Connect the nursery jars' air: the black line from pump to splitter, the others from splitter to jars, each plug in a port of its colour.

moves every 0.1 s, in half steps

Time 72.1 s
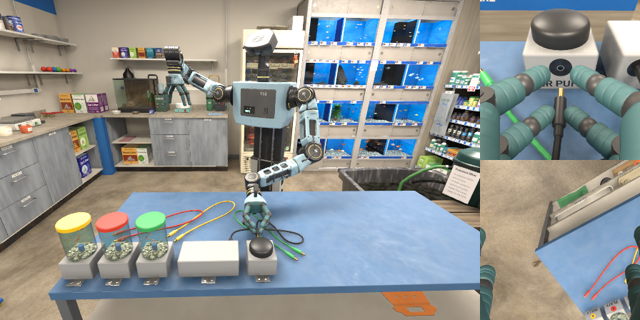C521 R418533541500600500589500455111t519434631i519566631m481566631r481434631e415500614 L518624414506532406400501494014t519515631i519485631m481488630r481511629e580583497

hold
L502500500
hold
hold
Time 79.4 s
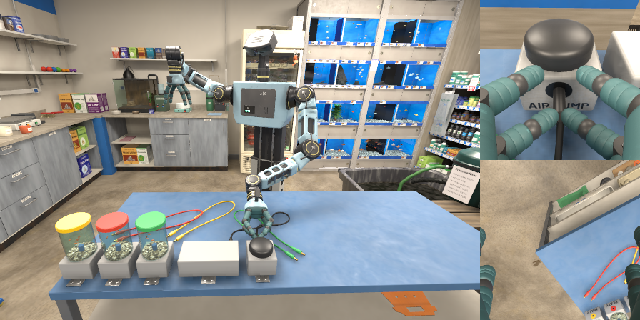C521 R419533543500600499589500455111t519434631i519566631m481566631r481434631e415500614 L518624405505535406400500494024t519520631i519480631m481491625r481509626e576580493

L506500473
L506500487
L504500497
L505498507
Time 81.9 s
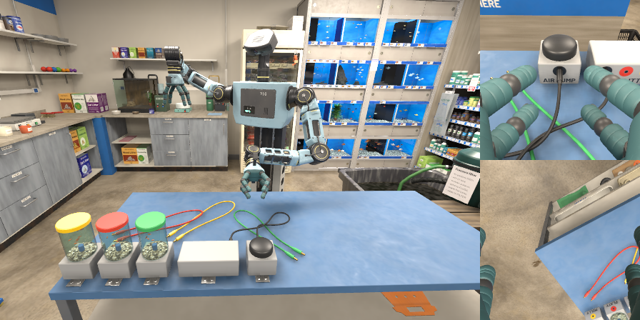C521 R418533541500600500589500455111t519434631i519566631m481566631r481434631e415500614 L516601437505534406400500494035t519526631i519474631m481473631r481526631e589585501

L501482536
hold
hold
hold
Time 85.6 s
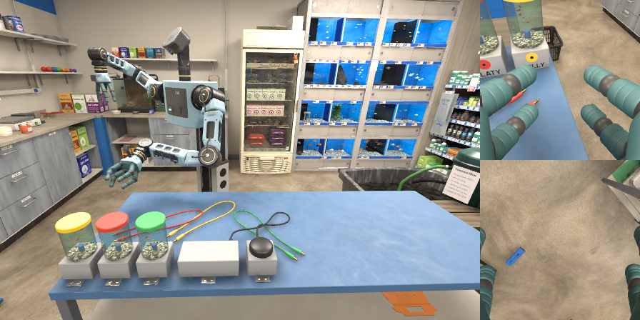C521 R314533567500600500575500433111t519434631i519566631m481566631r481434631e329500638 L382599445481533408402500520035t519526631i519474631m481473631r481526631e468586485

L512502488500502500500
L524506472500506500500
L541512450500514500500
L555520432500522500500
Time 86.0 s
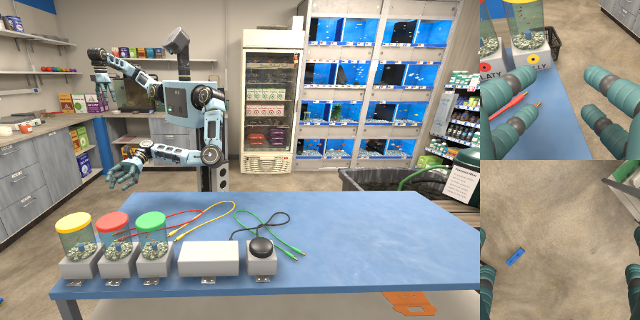C521 R313533567500600500575500433111t519434631i519566631m481566631r481434631e329500638 L384599442478533408403500523035t519526631i519474631m481473631r481526631e472584483

L565526414500534500500
L569532403500544500500e632412445
L567534404500554500500
L560536411500560500500
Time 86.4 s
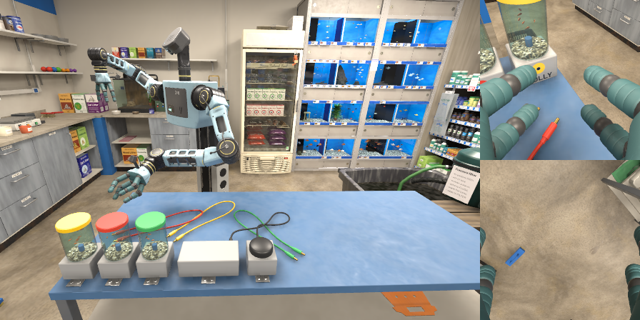C521 R314533567500600500575500433111t519434631i519566631m481566631r481434631e329500638 L393604428460533415410500543036t519526631i519474631m481473631r481526631e491573475

L550536422500560500500
L537536434500560500500
L525536448500554500500
L514534460500546500500
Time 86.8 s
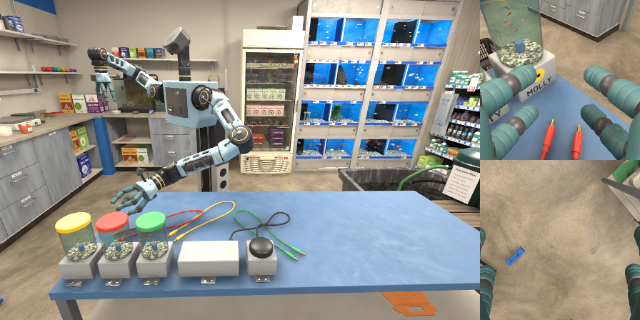C521 R314533567500600500575500433111t519434631i519566631m481566631r481434631e329500638 L399609416434532431428500569036t519526631i519474631m481473631r481526631e502560472

L506532471502536498500
L501528480502528498500
L499520490
hold
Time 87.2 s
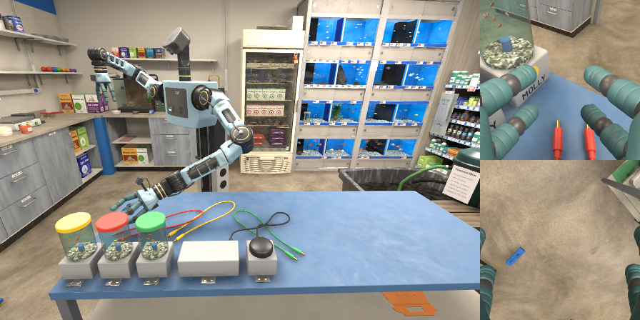C521 R314533567500600500575500433111t519434631i519566631m481566631r481434631e329500638 L399614412424533444441500581036t519526631i519474631m481473631r481526631e503562473

hold
hold
hold
L502512500t500494500i500506500m500506500r500493500
L502526500i500510500m500511500r500489500
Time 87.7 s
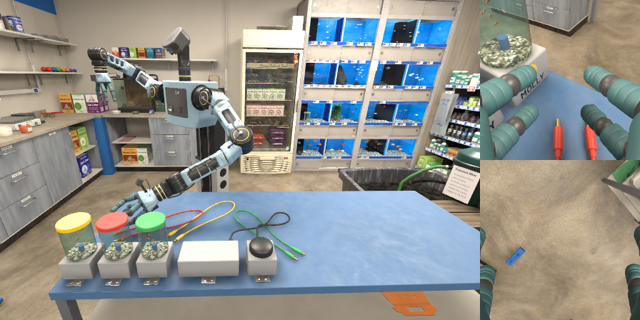C521 R314533567500600500575500433111t519434631i519566631m481566631r481434631e329500638 L399615412423533445442500581034t519525631i519475631m481474631r481525631e502562473

L500542498498498500500t500494500m500507500r500494500
L500554500t500494500i500505500m500505500r500494500
L500560500498496502500t500494498i500506498m500507498r500492497
L502562500t500480491i500527486m500529486r500470485e469564549
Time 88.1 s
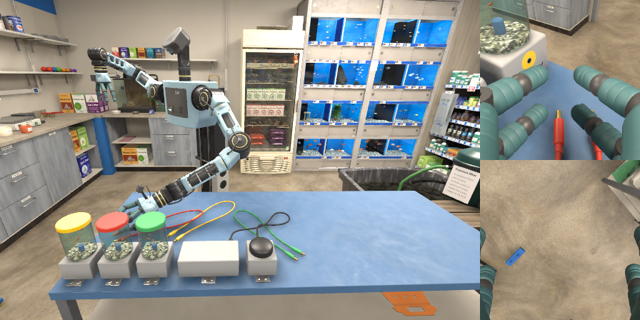C521 R314533567500600500575500433111t519434631i519566631m481566631r481434631e329500638 L399622412423532444441500581017t519517631i519484631m481483631r481516631e499571478

L504556501t500492497i500511496m500511496r500489496e471548536
L504548501502498498500t500484493i500523488m500523488r500477488e476528518
L504536501t500508504i500489505m500491504r500510504e483514507
L504524499500500498500i500488505m500490504r500511504e488504498
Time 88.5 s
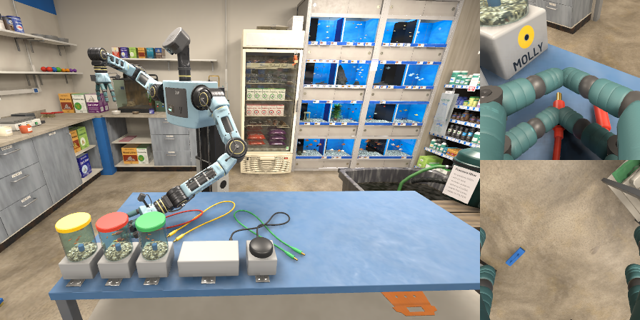C521 R314533567500600500575500433111t519434631i519566631m481566631r481434631e329500638 L399630412424532443440500580000t519507627i519496626m481494627r481505627e495577483

hold
Lr500508503
L500502498
Li500499500r500502501
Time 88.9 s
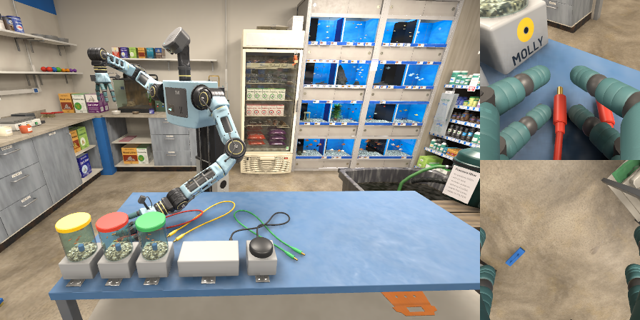C521 R313533567500600500575500433111t519434631i519566631m481566631r481434631e329500638 L399632412424532443440500580015t519515631i519484631m481485631r481516631e494577482

Lr500501501
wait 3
L500502502
hold
Lm500500501
hold
L502502500m500501500
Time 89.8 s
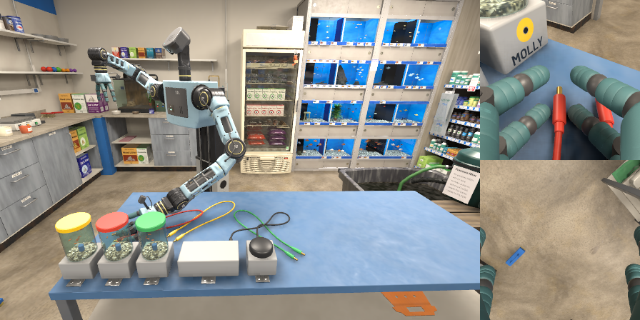C521 R314533567500600500575500433111t519434631i519566631m481566631r481434631e329500638 L399632412424532443440500580015t519515631i519484631m481484632r481515631e494577483

Lr500502501
hold
hold
L500504502502500500500r500502500
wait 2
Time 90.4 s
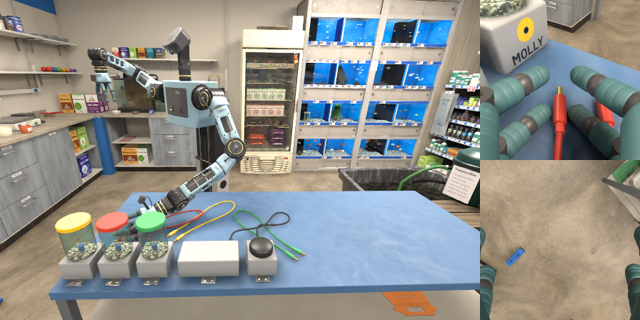C521 R314533567500600500575500433111t519434631i519566631m481566631r481434631e329500638 L399632412424532444440500580015t519515631i519484631m481484631r481515631e494577482

L502504502
Lr500502501
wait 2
Lm500507500r500493500
Lm500520490r500480490
Lm500520490r500480490
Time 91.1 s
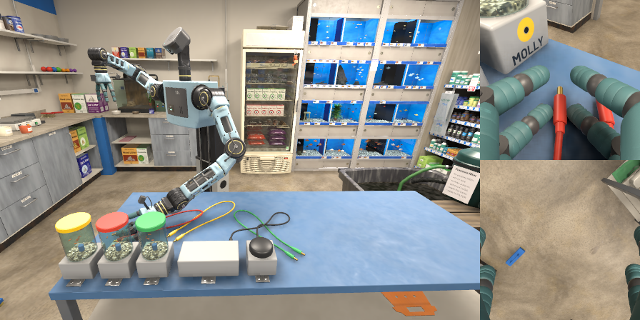C521 R314533567500600500575500433111t519434631i519566631m481566631r481434631e329500638 L399632412424532444440500580015t519515631i519484631m481488631r481512631e494577482

Lm499515492r499485492
Lm498514492r499486492
Lm498514493r499486493
Lm498514493r498486493
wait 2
Le500502500
Le497510510
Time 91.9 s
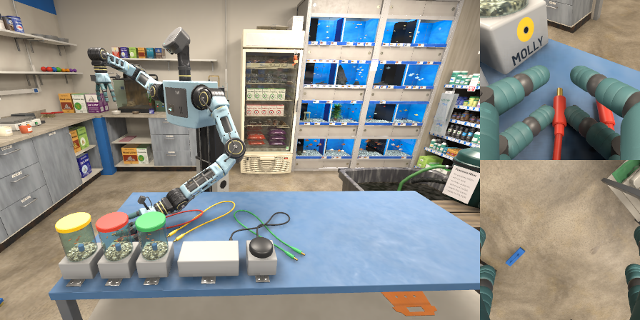C521 R314533567500600500575500433111t519434631i519566631m481566631r481434631e329500638 L399632411424532444440500580015t519515631i519484631m481488629r481511629e494577482

Le496516517
Le495518521
L502500502e495516519
L502492502e501512518
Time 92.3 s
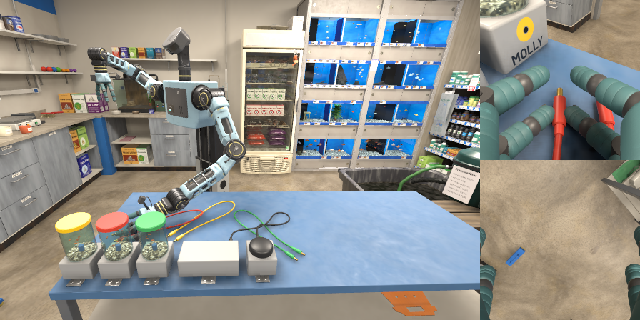C521 R314533567500600500575500433111t519434631i519566631m481566631r481434631e329500638 L399632412424532444440500580015t519515631i519484631m481488629r481511629e494579485

L504476501e507508519
L512454502500500502500e518506526
L521432507500498502500e526510543
L542418512500490502500e524528583
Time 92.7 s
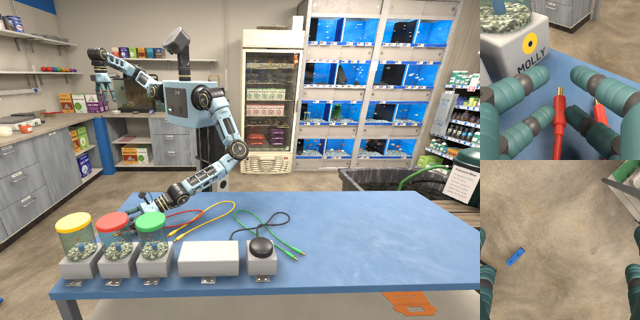C521 R314533567500600500575500433111t519434631i519566631m481566631r481434631e329500638 L400625412424533444440499580015t519515631i519484631m481488629r481511629e496580489

L567410515498478500500e513542619
L597418514498466500500e501546647
L619430515498458498500
L634450517500452498500
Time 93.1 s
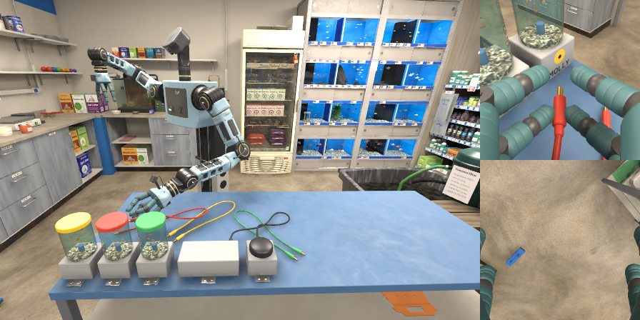C521 R314533567500600500574500433111t519434631i519566631m481566631r481434631e329500638 L414613415434533432428499570015t519515631i519484631m481488629r481511629e497587509

L642466518500450500500
L644480518500448500500
L642490518498448500500
L642500516498448500500
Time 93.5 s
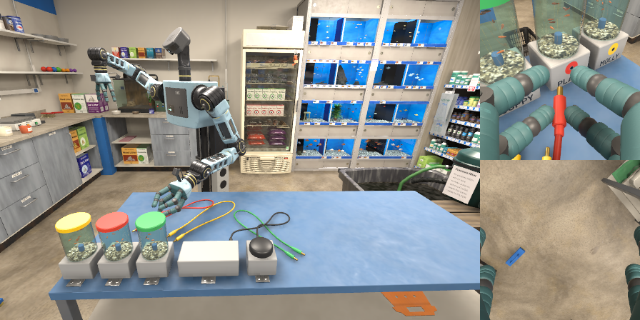C521 R314533567500600500575500433111t519434631i519566631m481566631r481434631e329500638 L437609417454533417412499548015t519515631i519484631m481488629r481511629e493589531

L639508514500448500500
L639516511500448500500
L636524507500450500500
L634530501500450500500
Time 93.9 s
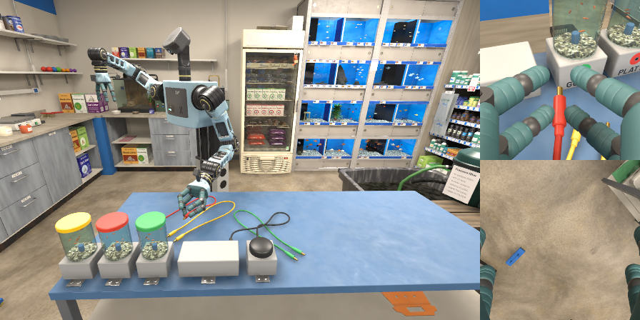C521 R314533567500600500575500433111t519434631i519566631m481566631r481434631e329500638 L459611419478533408403499523015t519515631i519484631m481488629r481511629e484588544

L631538496500452500500e438506519
L619544487500454500500e443512498
L602548479500460500500e457514480
L579548471500472500500e477516467
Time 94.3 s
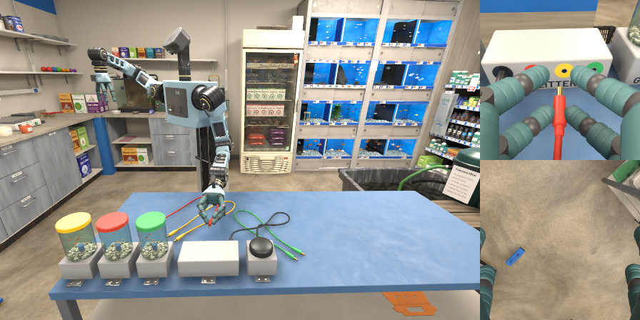C521 R314533567500600500575500433111t519434631i519566631m481566631r481434631e329500638 L478618417500533406400499499015t519515631i519484631m481488629r481511629e477589545

L558544466500482500500e494514460
L534536467e503512463
L521528475500496500500e502510469
L508516485e501506482
